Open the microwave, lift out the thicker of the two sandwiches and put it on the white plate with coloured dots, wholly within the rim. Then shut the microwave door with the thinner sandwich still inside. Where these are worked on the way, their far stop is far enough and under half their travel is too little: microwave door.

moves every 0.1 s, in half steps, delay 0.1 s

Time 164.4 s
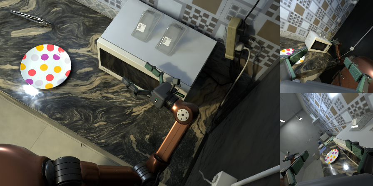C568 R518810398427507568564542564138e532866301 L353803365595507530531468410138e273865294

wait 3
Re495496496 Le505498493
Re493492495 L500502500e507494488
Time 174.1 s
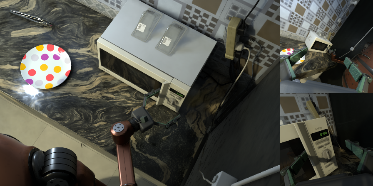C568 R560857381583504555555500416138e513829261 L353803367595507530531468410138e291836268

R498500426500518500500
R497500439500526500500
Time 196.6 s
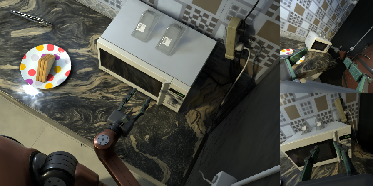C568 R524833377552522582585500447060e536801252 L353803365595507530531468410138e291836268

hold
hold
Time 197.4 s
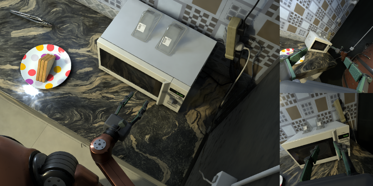C568 R522832374552522582584500446060e534800248 L353803365595507530531468410138e291836268

hold
hold
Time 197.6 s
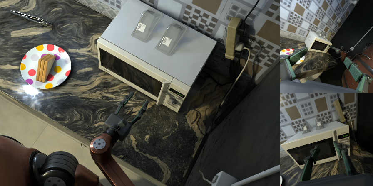C568 R522832374553522582584500446060e534800248 L353803366595507530531468410138e291836268

hold
hold
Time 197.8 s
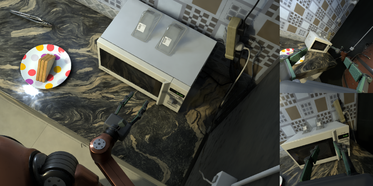C568 R522832374553522582584500446060e534801248 L353803365595507530531468410138e291836268

hold
hold
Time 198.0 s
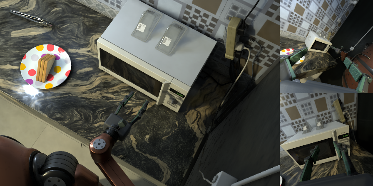C568 R522832374553522582584500446060e534801248 L353803366595507530531468410138e291836268

hold
hold
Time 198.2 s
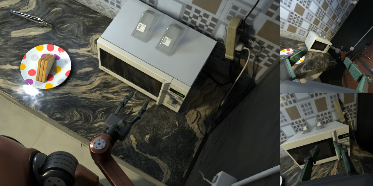C568 R522832374553522582584500446060e534801248 L353803365595507530531468410138e291836268

done
